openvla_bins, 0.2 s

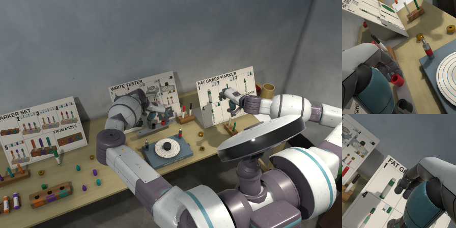R 312 -58 1655, -10 36 93, -38 -87 30, 56, tips 22 20 153, 33 96 155, 9 96 155. L -77 53 1725, -1 74 68, -87 32 -37, 77, tips 21 -9 153, 34 -108 155, 8 -105 155. Base. Camera 1309, 1 -74 -67

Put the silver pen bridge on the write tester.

128 128 128 128 128 128 120 128 128 128 128 128 128 128 128 128 130 104 100 128 129 128 134 128 128 128 128 128 128 128 128 128 128 128 128
